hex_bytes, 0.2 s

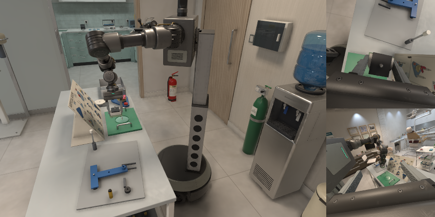R -203 235 1670, -20 7 -98, -98 2 20, 110. L -286 587 1025, 13 90 -42, -96 0 -29, 63. Base. Camera 749, 0 48 88, 100 0 0

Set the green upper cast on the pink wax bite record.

80080080080080080000071C83076673780299E83D800800800
